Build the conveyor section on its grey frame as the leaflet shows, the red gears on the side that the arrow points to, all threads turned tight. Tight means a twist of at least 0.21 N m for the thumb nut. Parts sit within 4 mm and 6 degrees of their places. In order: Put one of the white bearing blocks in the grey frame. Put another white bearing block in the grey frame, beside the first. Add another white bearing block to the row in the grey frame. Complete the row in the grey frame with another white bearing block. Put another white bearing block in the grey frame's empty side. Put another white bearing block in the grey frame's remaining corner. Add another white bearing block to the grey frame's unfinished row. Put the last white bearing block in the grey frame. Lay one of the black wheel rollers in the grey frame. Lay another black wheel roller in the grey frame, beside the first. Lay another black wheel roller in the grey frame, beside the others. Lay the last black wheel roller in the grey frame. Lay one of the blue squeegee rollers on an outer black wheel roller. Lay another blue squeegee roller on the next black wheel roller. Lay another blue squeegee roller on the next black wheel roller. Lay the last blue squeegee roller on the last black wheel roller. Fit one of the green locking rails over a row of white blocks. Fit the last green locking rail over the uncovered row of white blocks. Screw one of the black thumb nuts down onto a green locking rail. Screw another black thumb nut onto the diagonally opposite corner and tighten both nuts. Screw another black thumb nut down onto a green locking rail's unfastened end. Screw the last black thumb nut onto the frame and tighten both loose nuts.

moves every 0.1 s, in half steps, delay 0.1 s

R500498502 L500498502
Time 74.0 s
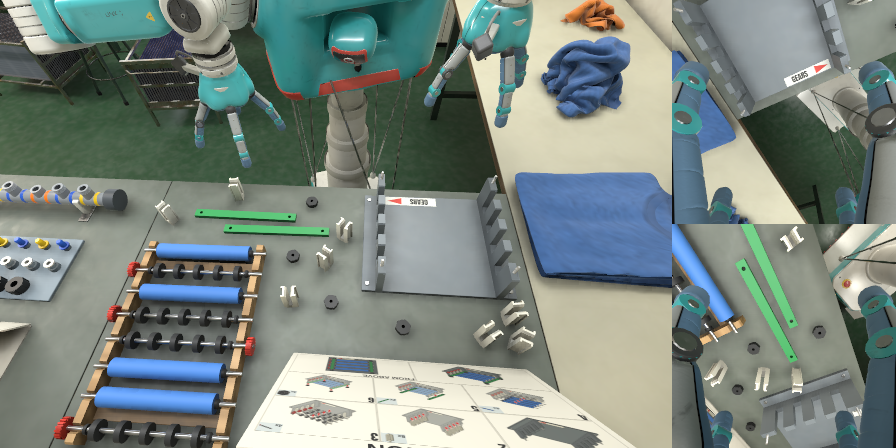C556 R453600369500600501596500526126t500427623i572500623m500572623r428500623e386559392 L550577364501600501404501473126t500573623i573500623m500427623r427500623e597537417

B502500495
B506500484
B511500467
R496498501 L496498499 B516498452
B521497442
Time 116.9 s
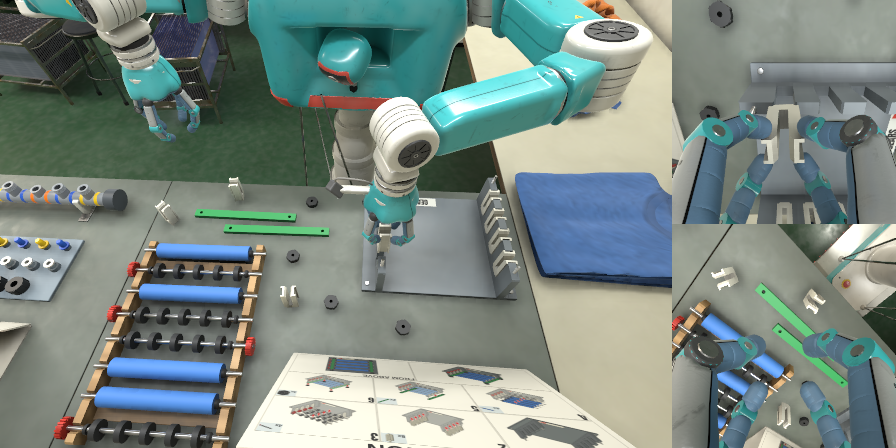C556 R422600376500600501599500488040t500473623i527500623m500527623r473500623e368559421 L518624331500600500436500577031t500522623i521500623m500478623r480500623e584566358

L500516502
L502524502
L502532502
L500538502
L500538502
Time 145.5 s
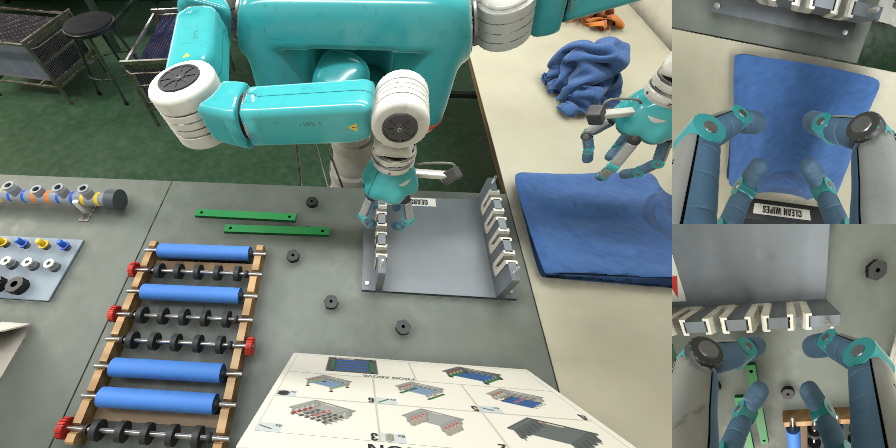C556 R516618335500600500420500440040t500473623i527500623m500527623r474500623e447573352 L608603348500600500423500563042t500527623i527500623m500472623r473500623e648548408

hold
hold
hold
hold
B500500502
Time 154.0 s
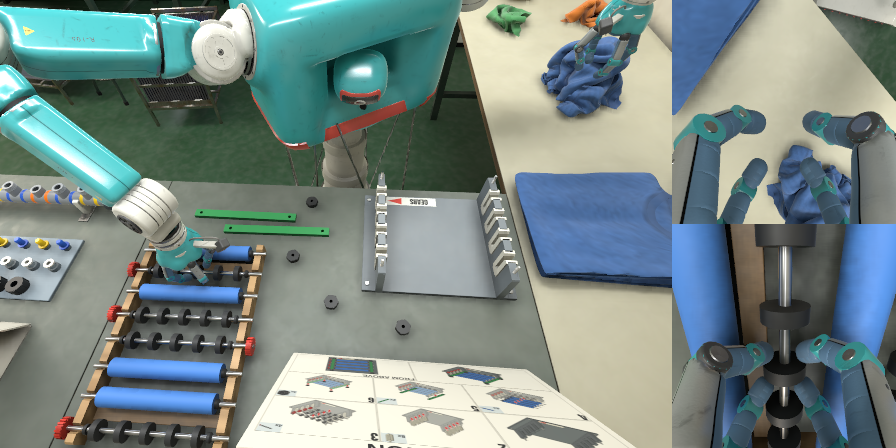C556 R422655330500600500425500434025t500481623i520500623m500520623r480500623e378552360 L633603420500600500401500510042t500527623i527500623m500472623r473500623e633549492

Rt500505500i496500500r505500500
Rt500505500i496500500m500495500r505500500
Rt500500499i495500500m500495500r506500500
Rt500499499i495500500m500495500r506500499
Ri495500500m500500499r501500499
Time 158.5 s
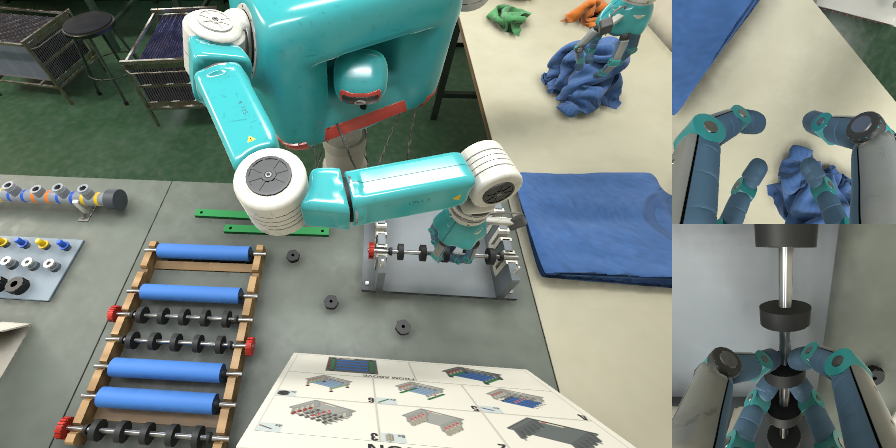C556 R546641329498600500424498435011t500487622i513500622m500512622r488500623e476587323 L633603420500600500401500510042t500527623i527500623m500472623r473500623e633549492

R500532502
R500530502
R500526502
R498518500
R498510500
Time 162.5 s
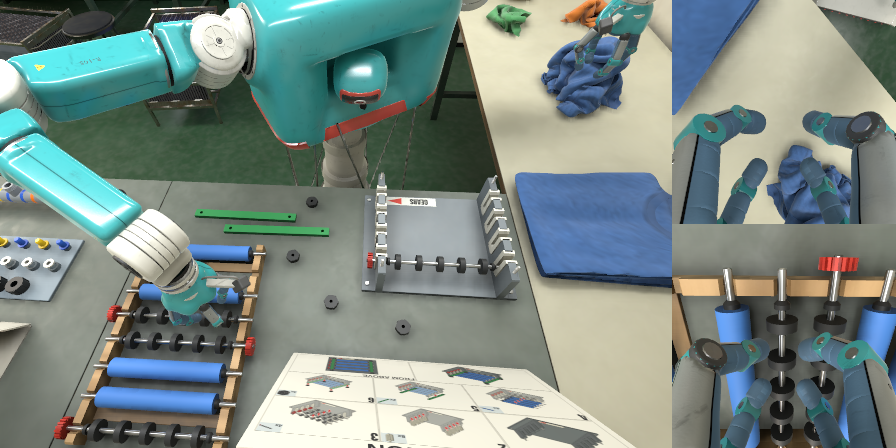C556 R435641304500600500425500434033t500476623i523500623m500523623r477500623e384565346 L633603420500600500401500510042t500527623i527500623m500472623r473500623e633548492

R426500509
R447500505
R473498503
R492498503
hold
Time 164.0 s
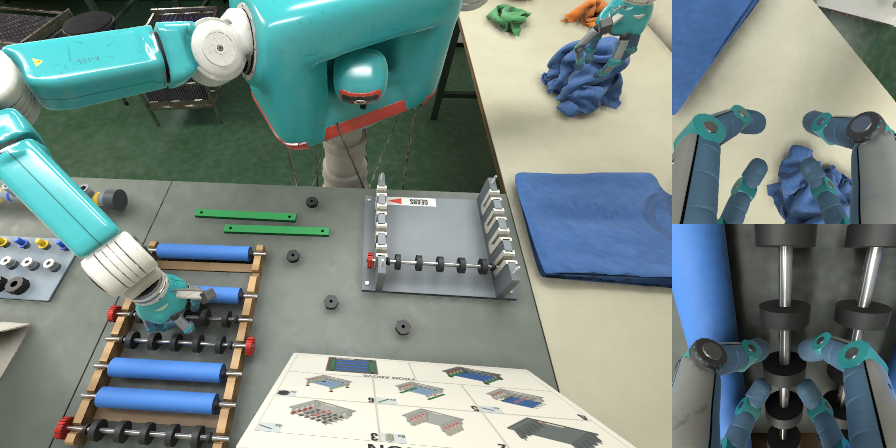C556 R420655305500600500425500434033t500476623i523500623m500523623r477500623e380563351 L633603420500600500401500510042t500527623i527500623m500472623r473500623e633548492

hold
Rt500505500i496500500m500496500r506500499
hold
Ri495500500m500496500r505500500
Rt500505500i495500500m500495500r504500500
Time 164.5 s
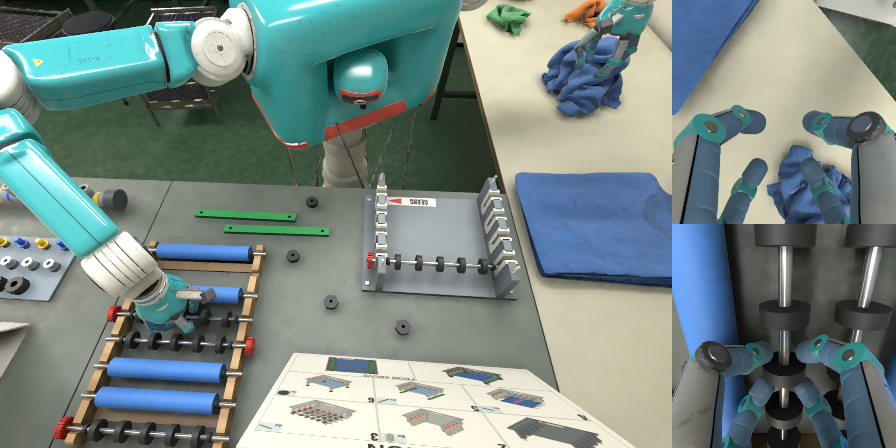C556 R420655305500600500425500434026t500481623i520500623m500520623r481500623e380563351 L633603420500600500401500510042t500527623i527500623m500472623r473500623e633548492

Ri495500500r504500500
Rt500505500i495500500m500495500r505500500
Rt500503500i495500500m500495500r505500500
Rt500499500i497500500m500495500r505500500
Rt500501499i498500499m500499499r501500499
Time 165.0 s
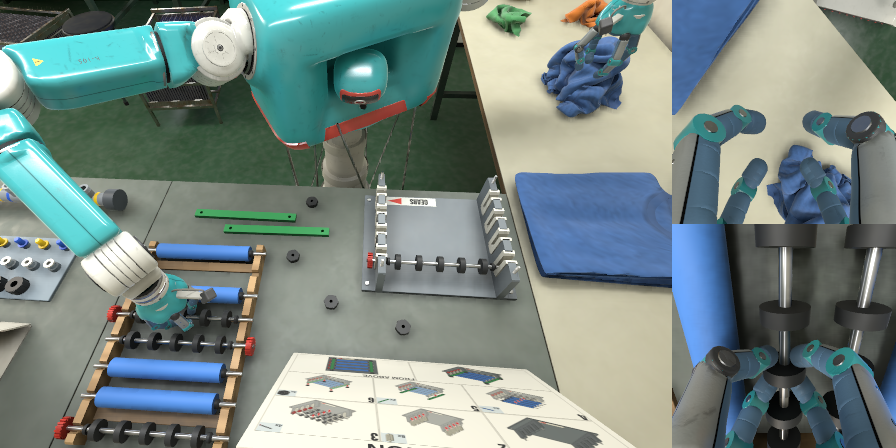C556 R420655306500600500425500434017t500485624i515500624m500515623r486500624e380563351 L633603420500600500401500510042t500527623i527500623m500472623r473500623e633548492

Rt500509496i488500494m500489495r512500494
Rt500517491i478500486m500480487r521500486
Rt500521487i471500480m500473481r528500480
R500482502t500519488i473500481m500474482
R500452502t500518489m500475483r526500482
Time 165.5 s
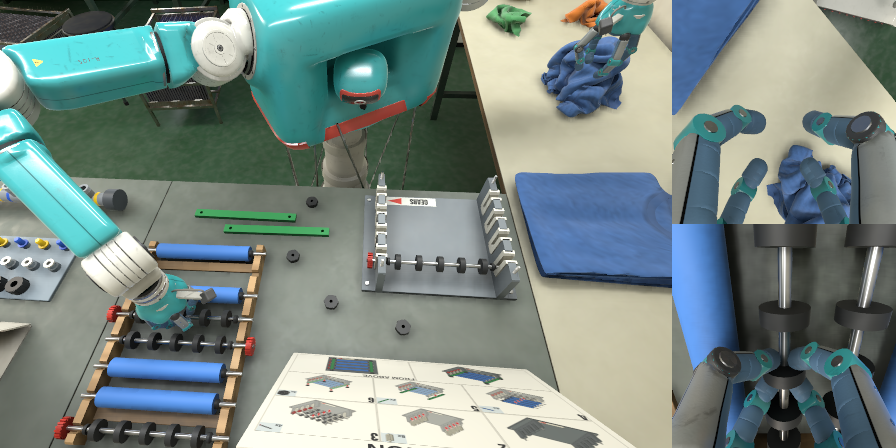C556 R420655306500600500425500434011t500487622i513500622m500512622r488500622e380563351 L633603420500600500401500510042t500527623i527500623m500472623r473500623e633548492

R511428505
R534422518
R562436532
R587458545
R600478551
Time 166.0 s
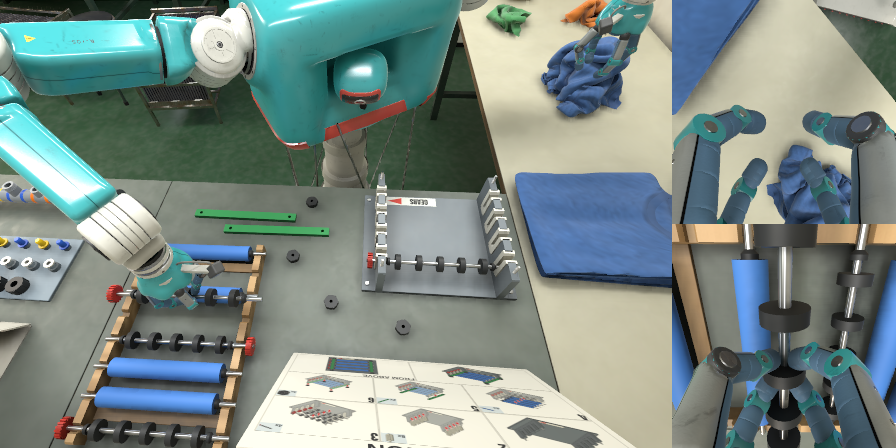C556 R430639311500600500425500434011t500487622i513500622m500512622r488500622e380556354 L633603420500600500401500510042t500527623i527500623m500472623r473500623e633548492

R606484554e529534449
R606486554500502500500e540542439
R608486552
R608486550
R609486544
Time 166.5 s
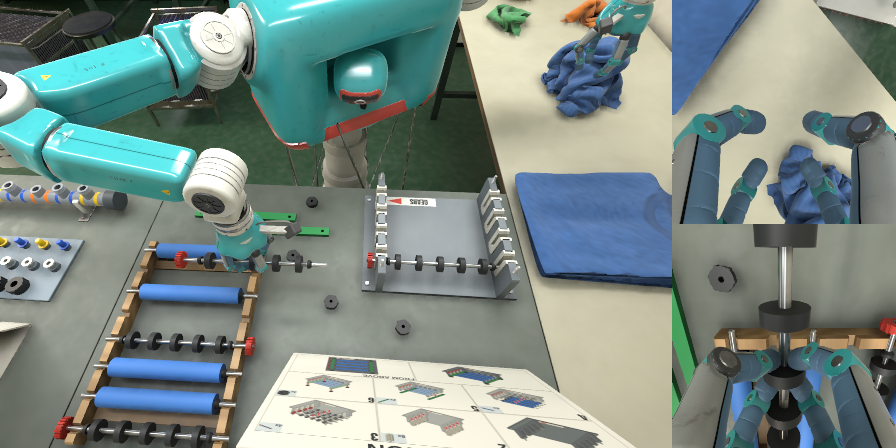C556 R459635325499600500425500434011t500487622i513500622m500512622r488500622e388567340 L633603420500600500401500510042t500527623i527500623m500472623r473500623e633548492

R614486541
R614486537
R615486533
R616486527
R616484523e631514468
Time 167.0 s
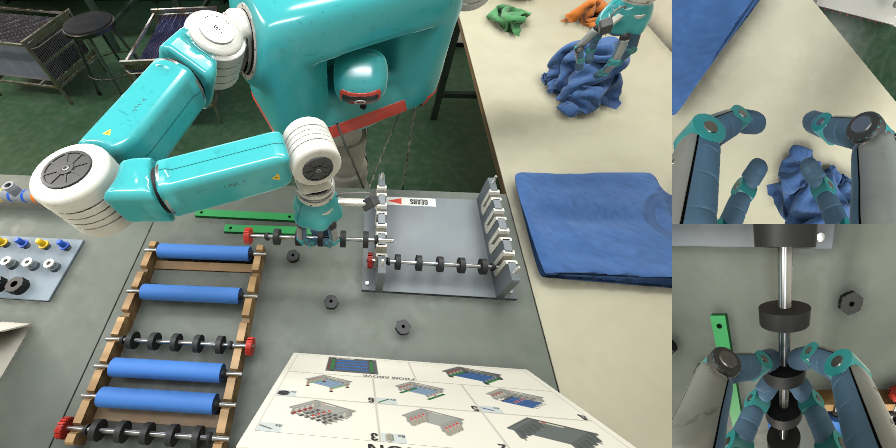C556 R491632335499600500425500434011t500487622i513500622m500512622r488500622e417581321 L633603420500600500401500510042t500527623i527500623m500472623r473500623e633548492

R617484519e626504480
R617486515e622500492
R620486511
R618486509
R614488509
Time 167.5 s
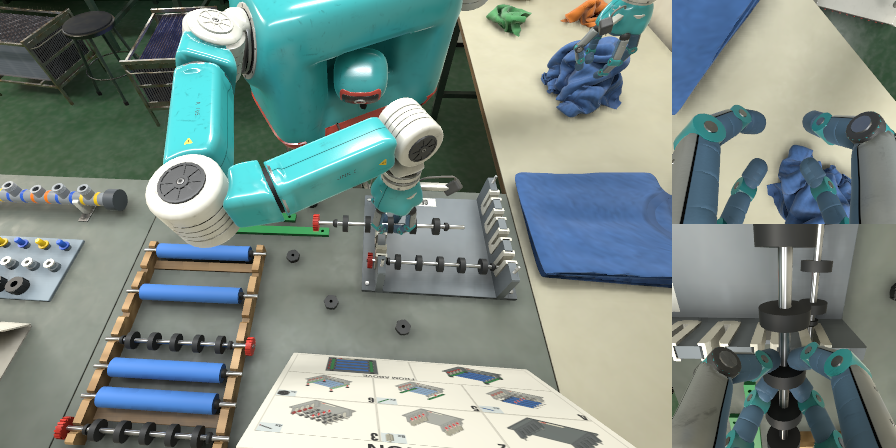C556 R523629339499600500424499434011t500487622i513500622m500512622r488500622e452582317 L633603420500600500401500510042t500527623i527500623m500472623r473500623e633548492

R606496510
R592508508500502498500
R564520504
R530532502498500498500
R508528499
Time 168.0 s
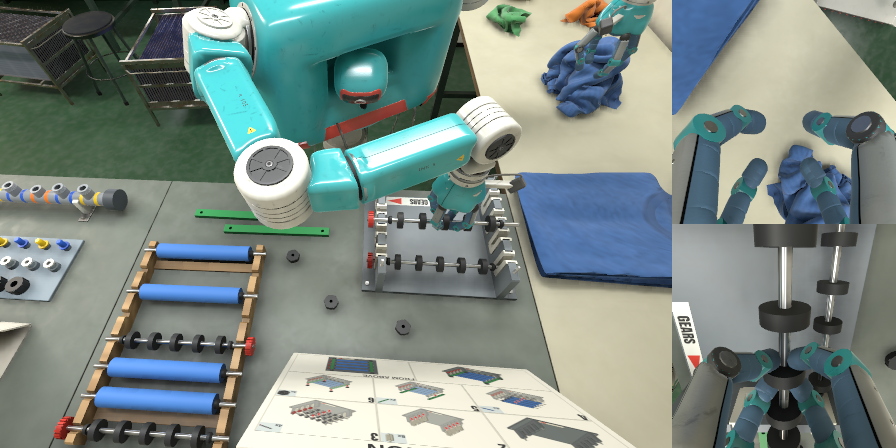C556 R547632341499600501424500435011t500487622i513500622m500512622r488500622e477583323 L633603420500600500401500510042t500527623i527500623m500472623r473500623e633548492

R500512500
hold
hold
hold
hold
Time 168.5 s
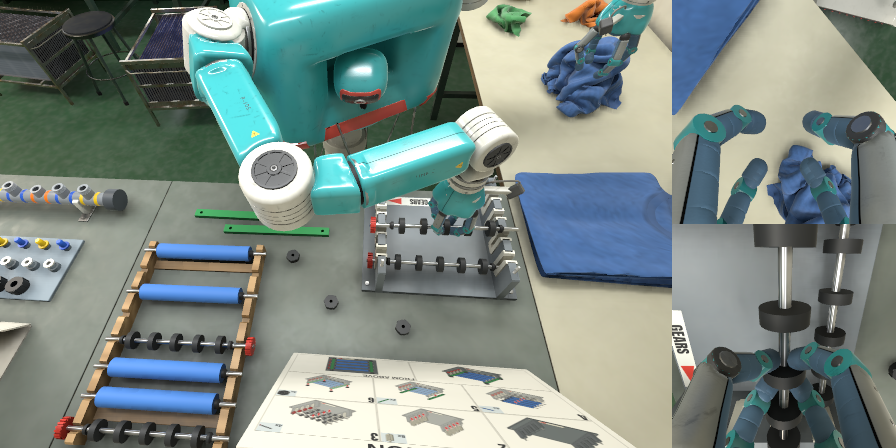C556 R548635341500600500424500435011t500487622i513500622m500512622r488500622e478585324 L633603420500600500401500510042t500527623i527500623m500472623r473500623e633548492

R498502502500500502500
R498510504501500504500
R498516504
R500518502500500502500
R500518502
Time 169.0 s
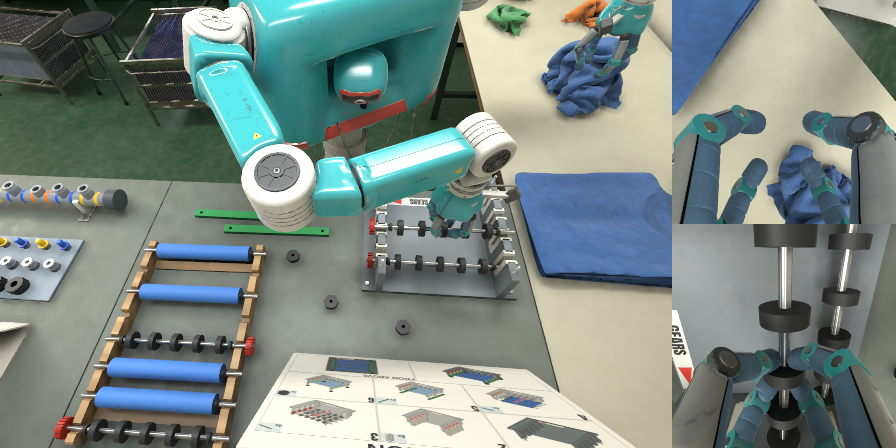C556 R547639341498600501424499435011t500487622i513500622m500512622r488500622e478586324 L633603420500600500401500510042t500527623i527500623m500472623r473500623e633548492

R500520502
R498526502
R498530502
R500530500
R500526500t500517490i474499482r527499481e500510502
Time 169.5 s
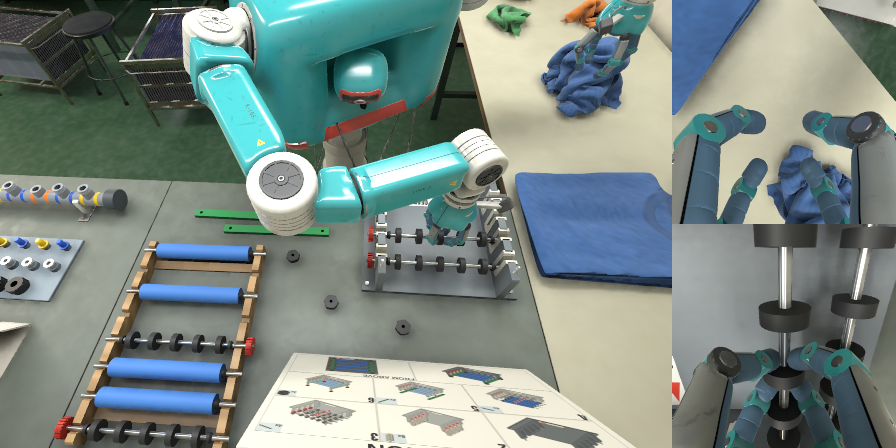C556 R547646341498600501424498435011t500487622i513500622m500512622r488500622e478590325 L633603420500600500401500510042t500527623i527500623m500472623r473500623e633548492

R498518502e498504500
R500510502
R500504502
hold
hold
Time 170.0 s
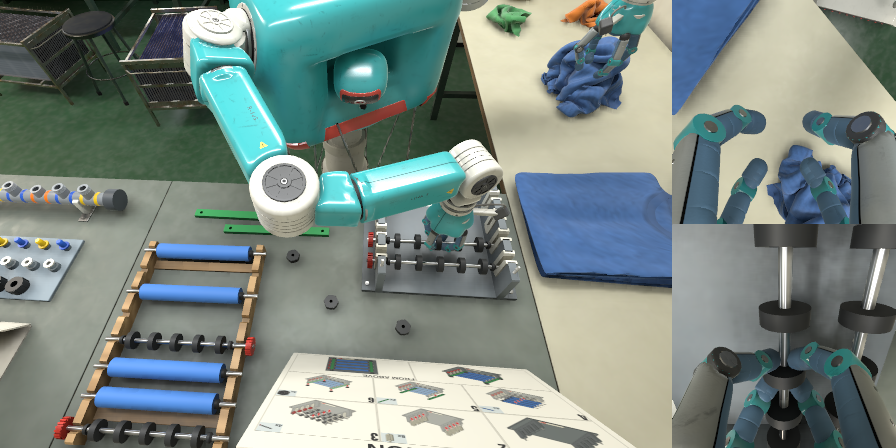C556 R547651341498600500424498435011t500487622i513500622m500512622r488500622e478592326 L633603420500600500401500510042t500527623i527500623m500472623r473500623e633548492

Rt500509495i486500492m500486492r515500492
Rt500501500i499500500m500499500r501500500
R500496500t500499500i501500500m500501500r499500500
R500492500t500498500i503500500m500503500r497500500
R500468502t500497499i503500499m500503499r497500499
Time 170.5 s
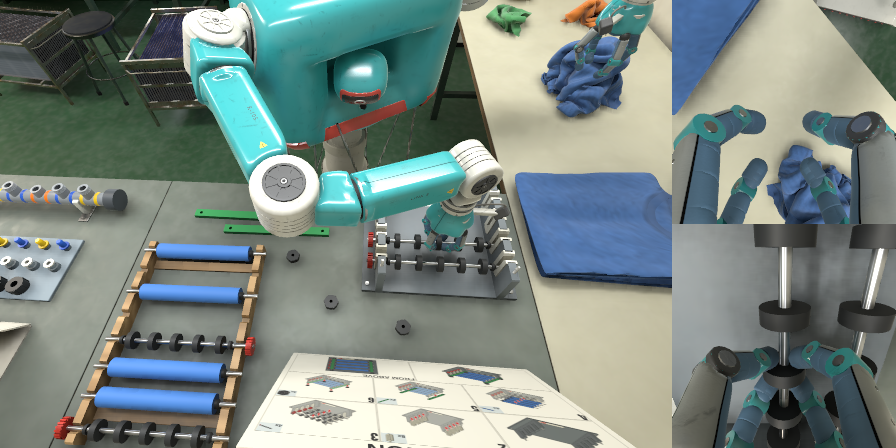C556 R547651341498600500424498435015t500485623i515500623m500514623r486500623e478592326 L633603420500600500401500510042t500527623i527500623m500472623r473500623e633548492

R498438502t500493500i508500500m500507500r492500500
R486416498t500491500m500508500r491500500
R468414496t500494501r493500501
R431442491r497500500
R397476485m500501501
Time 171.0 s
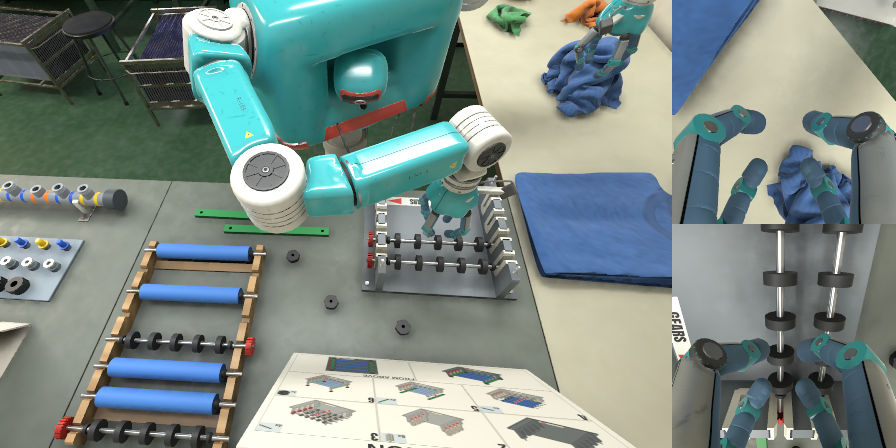C556 R543633340498600500424499435032t500476623i522500623m500523622r477500623e475584323 L633603420500600500401500510042t500527623i527500623m500472623r473500623e633548492

R380498480e387500471
R379504482500500500500e378498478
R379508482e378500490
R381508481e375496500
R380508477
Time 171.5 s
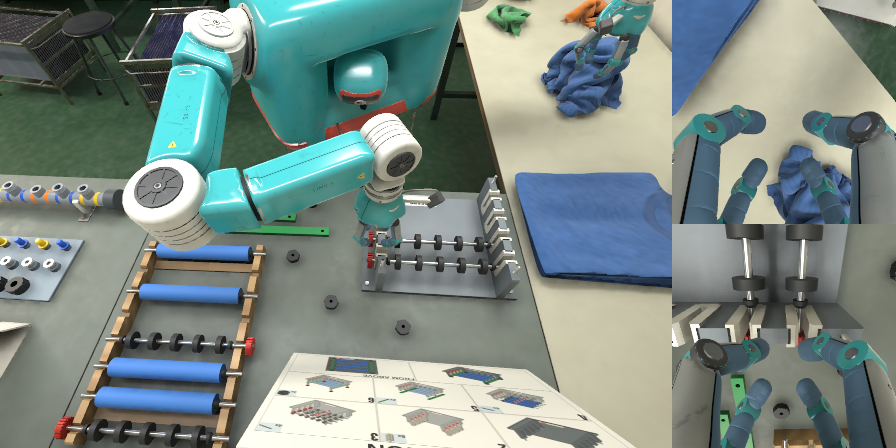C556 R510634335498600500424499435033t500476623i523500623m500523623r477500623e445584316 L633603420500600500401500510042t500527623i527500623m500472623r473500623e633549492

R382508475
R383508469500500500500
R384508463
R386508459500498500500
R387508455
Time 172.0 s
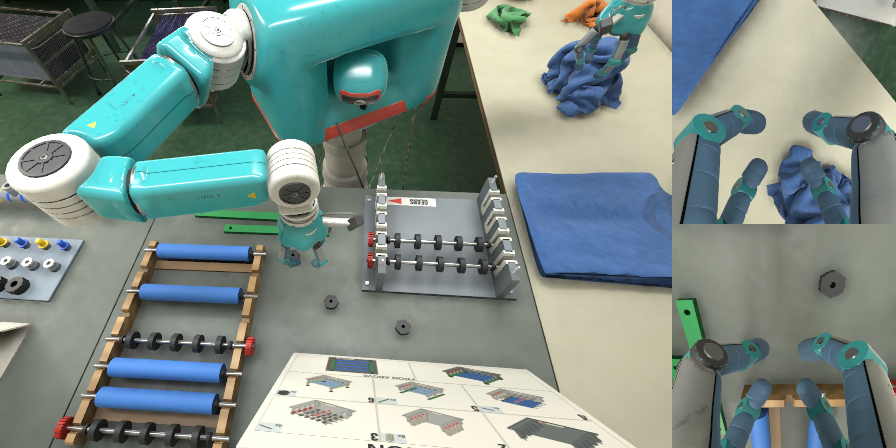C556 R478636326499600500424499435033t500476623i523500623m500523623r477500623e410579324 L633603420500600500401500510042t500527623i527500623m500472623r473500623e633549492

R389508451
R392508446
R393508440500500500500
R395508440
R395506438
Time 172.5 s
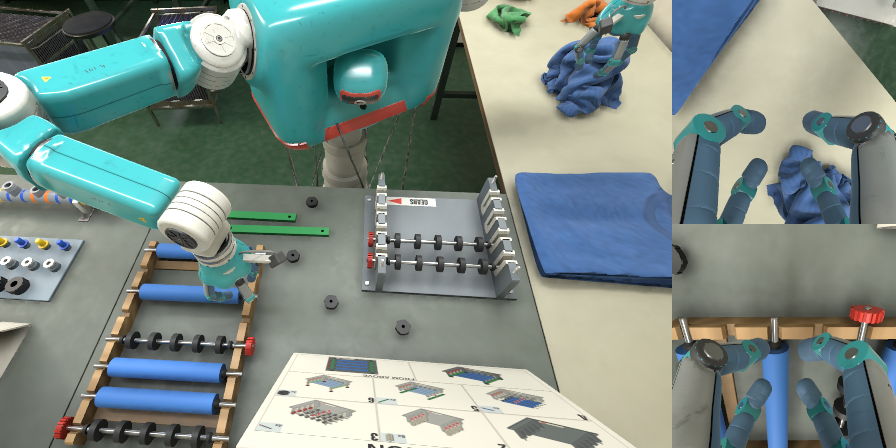C556 R448639311499600500425500434033t500476623i523500623m500523623r477500623e387568341 L633603420500600500401500510042t500527623i527500623m500472623r473500623e633549492

R399506441500498500500
R408506446
R423506454
R440504464
R457502474
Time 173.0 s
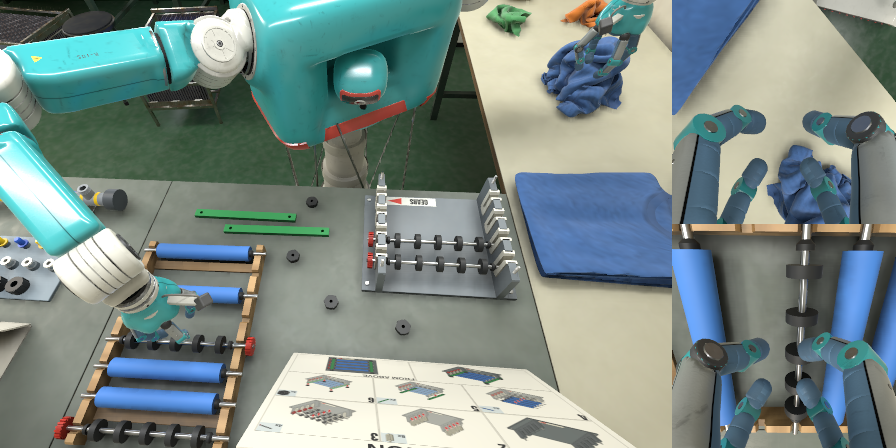C556 R423642296500600500425500434033t500476623i523500623m500523623r477500623e382562349 L633603420500600500401500510042t500527623i527500623m500472623r473500623e633549492

R477498487
hold
hold
hold
hold
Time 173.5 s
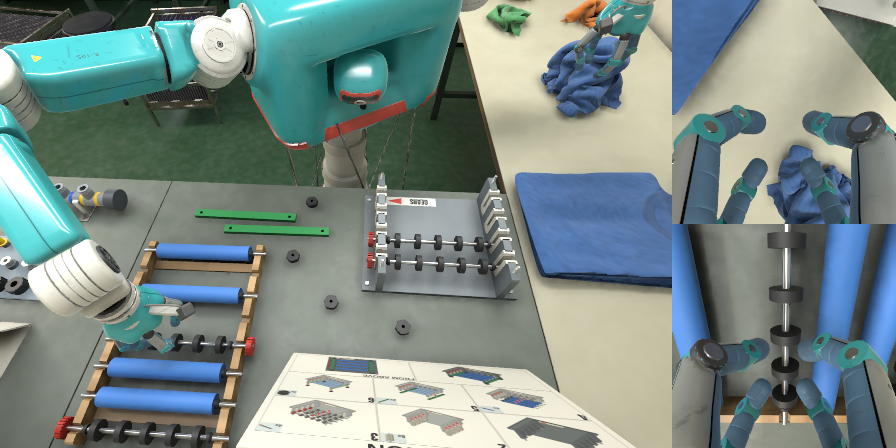C556 R419642294499600500425500434033t500476623i523500623m500523623r477500623e381562349 L633603420500600500401500510042t500527623i527500623m500472623r473500623e633549492

R500520498
R500540498500502498500
R500550500
R500550500e508518485
R500538500e508514487
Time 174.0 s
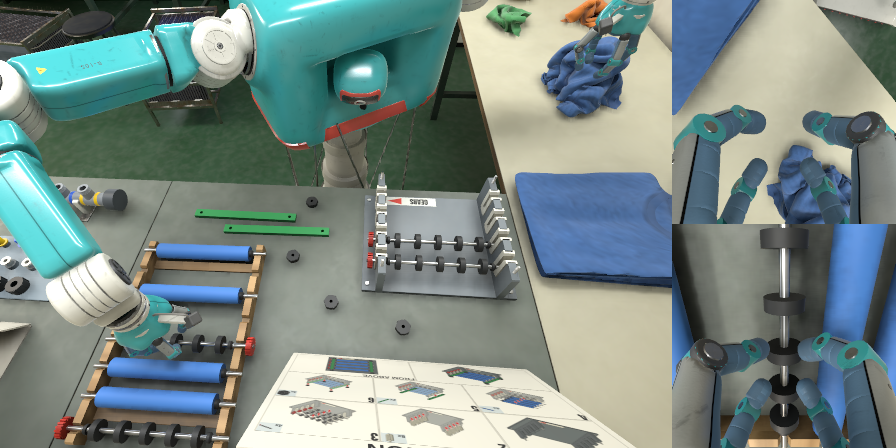C556 R419651294500600501424500434033t500476623i523500623m500523623r477500623e382566348 L633603420500600500401500510042t500527623i527500623m500472623r473500623e633549492

R500522500
R500510502
hold
hold
hold
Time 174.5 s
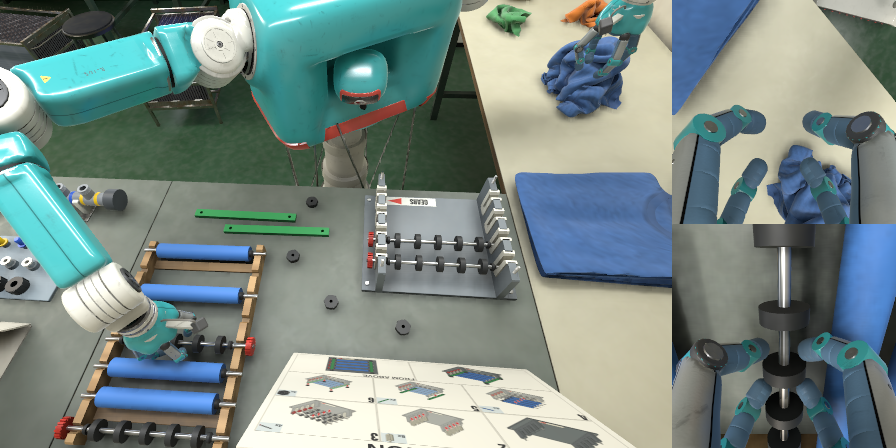C556 R420655293500600500424500434033t500476623i523500623m500523623r477500623e383568346 L633603420500600500401500510042t500527623i527500623m500472623r473500623e633549492

hold
Rt500505500i495500500m500494500r504500500
hold
Rt500506500m500494500r504500500
Rt500506500i495500500m500494500r504500500
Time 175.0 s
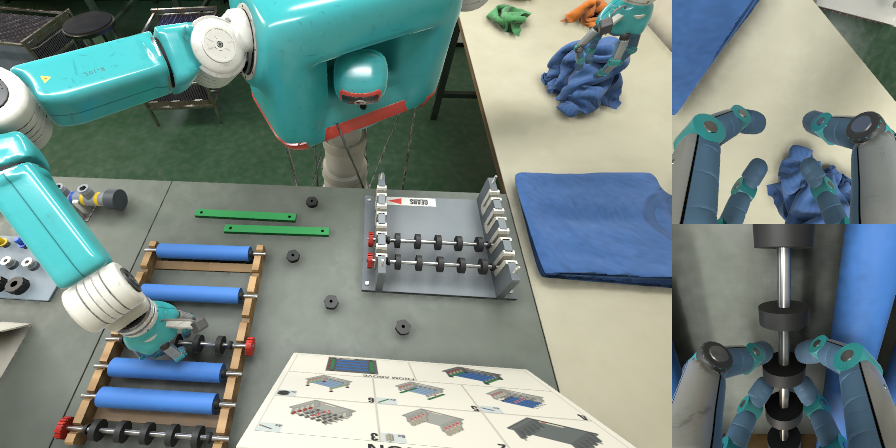C556 R420655293500600500425500434024t500481623i519500623m500519624r480500623e383568346 L633603420500600500401500510042t500527623i527500623m500472623r473500623e633549492

Rt500505500i495500500m500494500r504500500
Rt500506500i495500500m500494500r504500500
Rt500501500i495500500m500498499r505500500
Ri499500500r505500500
Rt500502499i498500499m500496498r501500500
Rt500511495i488500493m500485493r510500494
